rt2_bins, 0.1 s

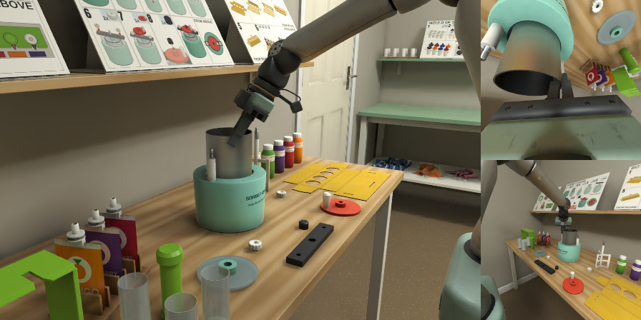R 607 129 222, 37 40 -84, -72 69 0, 4. Camera 102 858 424, 53 -80 -27, -83 -55 0

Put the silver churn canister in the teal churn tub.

0 128 128 115 128 128 128 255
